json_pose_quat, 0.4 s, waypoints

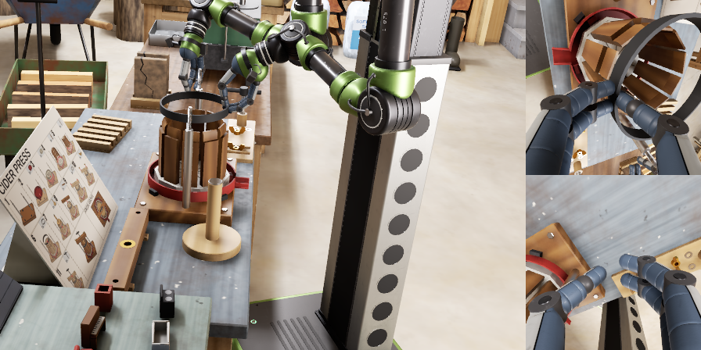R 301 -408 203, 0 0 -100, -68 -74 0, 14, tips 0 -16 145, 12 15 147, -12 15 147. L 281 -111 258, 36 -13 -92, 86 -34 38, 0, tips 0 8 145, 12 -6 146, -12 -6 146. Base. Camera 838 1478 905, -35 -83 -44, -93 35 8
{"right": {"position": [0.301, -0.408, 0.203], "rotation": [0.000, -0.932, 0.363, -0.001], "gripper": 0.014, "thumb": [0.000, -0.016, 0.145], "index": [0.012, 0.015, 0.147], "middle": [-0.012, 0.015, 0.147]}, "left": {"position": [0.281, -0.111, 0.258], "rotation": [0.160, 0.811, 0.552, 0.113], "gripper": 0.000, "thumb": [0.000, 0.008, 0.145], "index": [0.012, -0.006, 0.146], "middle": [-0.012, -0.006, 0.146]}, "base": [0.000, 0.000, 0.000]}

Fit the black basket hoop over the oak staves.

{"right": {"position": [0.301, -0.409, 0.202]}, "left": {"position": [0.283, -0.112, 0.252], "rotation": [0.139, 0.817, 0.552, 0.092], "thumb": [0.000, -0.016, 0.130], "index": [0.012, 0.011, 0.137], "middle": [-0.012, 0.011, 0.137]}, "base": [0.000, 0.000, 0.001]}
